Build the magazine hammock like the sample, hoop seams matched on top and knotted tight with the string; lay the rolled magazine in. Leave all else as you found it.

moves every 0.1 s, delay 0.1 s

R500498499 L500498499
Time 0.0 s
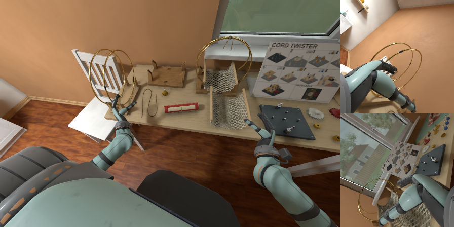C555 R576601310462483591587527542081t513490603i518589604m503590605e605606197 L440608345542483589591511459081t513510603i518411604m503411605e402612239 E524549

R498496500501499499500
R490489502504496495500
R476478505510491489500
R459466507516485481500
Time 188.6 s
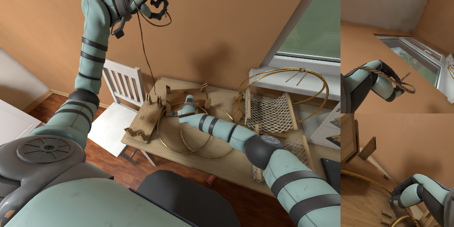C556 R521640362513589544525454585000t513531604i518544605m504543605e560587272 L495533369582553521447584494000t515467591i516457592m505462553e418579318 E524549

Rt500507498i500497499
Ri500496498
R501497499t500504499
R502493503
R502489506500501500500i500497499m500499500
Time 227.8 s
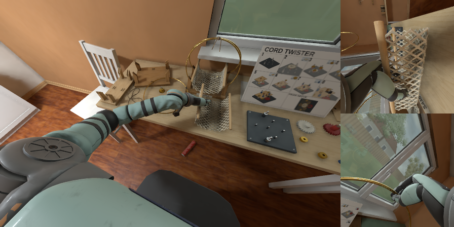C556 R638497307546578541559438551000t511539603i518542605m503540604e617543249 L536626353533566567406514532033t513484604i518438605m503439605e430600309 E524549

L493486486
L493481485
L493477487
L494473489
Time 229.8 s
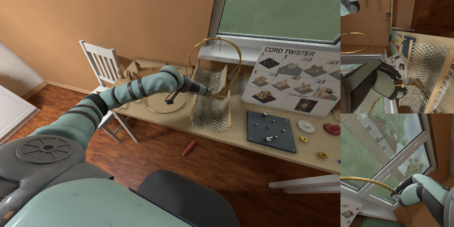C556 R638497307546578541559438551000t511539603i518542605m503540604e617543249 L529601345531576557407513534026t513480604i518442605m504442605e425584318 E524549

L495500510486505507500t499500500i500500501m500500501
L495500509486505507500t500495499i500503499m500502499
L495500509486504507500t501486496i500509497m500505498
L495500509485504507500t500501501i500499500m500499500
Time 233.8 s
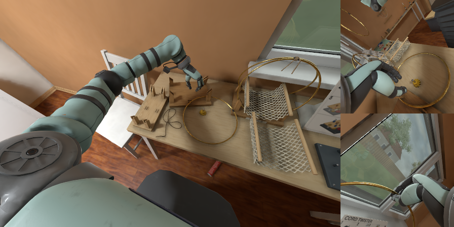C556 R637497307546578541559438551000t511539603i518542605m503540604e618543248 L523605356508600495411509545021t513477605i518444605m504444605e442569327 E524549

L495511497501500499500
L489524496502500499500
L485535496503500498500
L483542495504500497500
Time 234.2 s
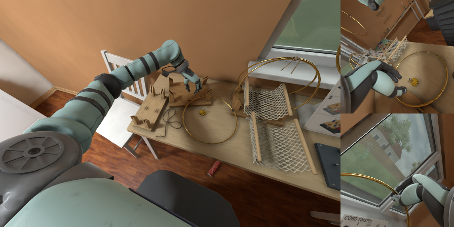C556 R637497307546578541560438551000t511539603i518542605m503540604e617544249 L521610356509600497411509546021t513477605i518444605m504444605e439572327 E524549

L484542494503499498500
L486538495503499498500
L491531497
L496524498
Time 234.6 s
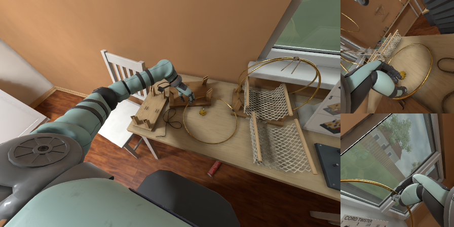C556 R637497307546578541559438551000t511539603i518542605m503540604e618543249 L515629354513599502411510545021t513477605i518444605m504444605e433583321 E524549

L500521499501500500500
L501519499
L501518499
L502516499
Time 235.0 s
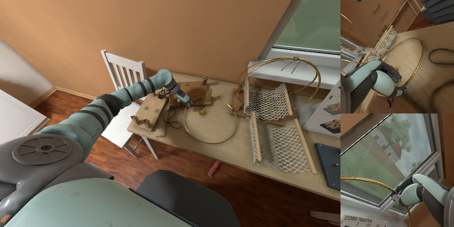C556 R638497307546578541559438551000t511539603i518542605m503540604e617544249 L514639354513599503412510545021t513477605i518444605m504444605e435588318 E524549

L501509499
L500502499
hold
Lt500496500i500502500m500503500
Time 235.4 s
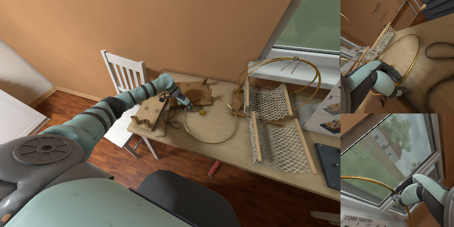C556 R638497307546578541559438551000t511539603i518542605m503540604e617543249 L515645354513599503411510545021t513477605i518444605m504444605e437590317 E524549

Lt500494500i500504500m500505500
Li500505500
Lt500495500i500505500m500505500
Lt500495500i500505500m500505500
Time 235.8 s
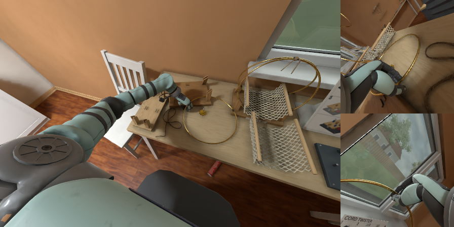C556 R638497307546578541559438551000t511539603i518542605m503540604e617544249 L515645354513599503411510545013t513473605i518447605m504448605e437590317 E524549

Lt500495500i500505500m500505500
Lt500495500i500505500m500505500
Lt500495500i500505500m500505500
Lt500495500i500505500m500505500
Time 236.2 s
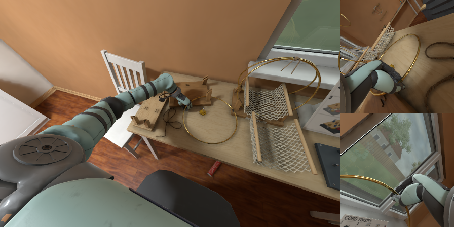C556 R638497307546578541559438551000t511539603i518542605m503540604e617544249 L515644354513599503411510545002t513468605i518453605m504453605e437590317 E524549

Lt500497499i500501500m500500499
Lt500493497i500503498m500500499
Lt501487494i499506496m500501498
Lt502484493i499509496m500503498
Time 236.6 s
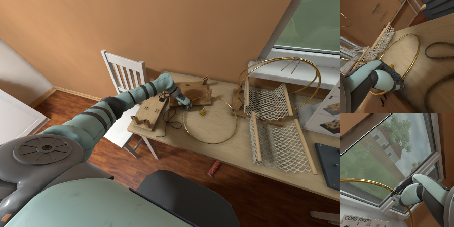C556 R638497307546578541559438551000t511539603i518542605m503540604e618544249 L515645354513599503411510545000t513466605i518456605m504456605e437590317 E524549

L499497499
L498493503m500503499
L496490508499501500500
L494488510498501500500t502488495
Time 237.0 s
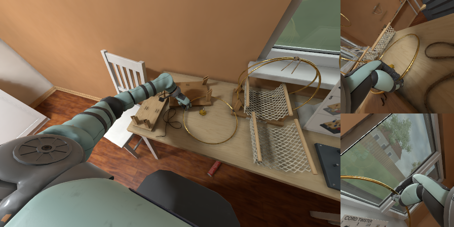C556 R638497307546578541559438551000t511539603i518542605m503540604e618543249 L515644355513599503411510545000t512462603i517456605m503457604e437590318 E524549

L493488510
L494487510499500500500
L495486509498501500500
L495484508498501500500
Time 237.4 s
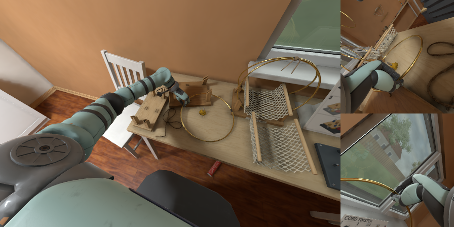C556 R638497307546578541559438551000t511539603i518542605m503540604e617544249 L512639360513599500412511546000t512461603i517456605m503457604e439587320 E524549

L496482508497501500500
L497480508497501500500
L497480507497501499500
L498479505497501499500
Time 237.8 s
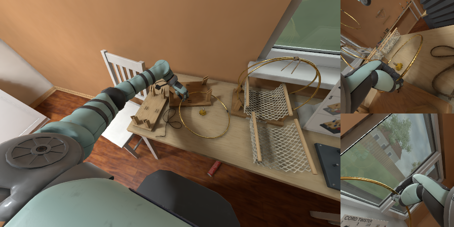C556 R637497307546578541559438551000t511539603i518542605m503540604e617544249 L511632364513599496413513547000t512461603i517456605m503457604e441582322 E524549

L500477503498501498500
L501476502498500498500
L503475501498500497500i499510496
L504474499498500496500
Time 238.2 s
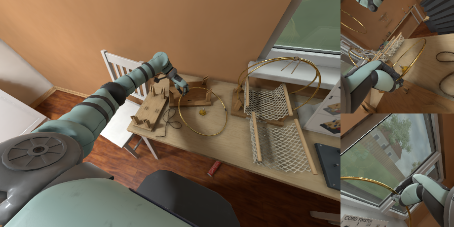C556 R637497307546578541559438551000t511539603i518542605m503540604e617543249 L511625366515599492414517547000t512461603i518456605m503457604e443578324 E524549

L505475497498501496500m501503499
L508475495498501496500t503488495
L510475494498500496500e503491504
L510477493497500496500
